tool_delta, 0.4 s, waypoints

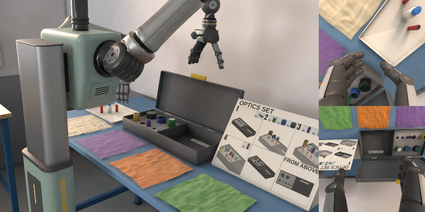R 205 238 1380, 0 100 0, -69 0 72, 126, tips 0 -75 145, 23 74 147, 0 74 147, -23 74 147. L -179 511 1743, -2 100 -3, 23 3 97, 38, tips 0 29 145, 23 -27 147, 0 -27 147, -23 -27 147. Base. Camera 647, 1 30 95, 100 -2 0

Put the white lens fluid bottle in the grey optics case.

R500501500500500500500 L628604503496499447501t500500500i500500500m500500500r500500500 B500500500
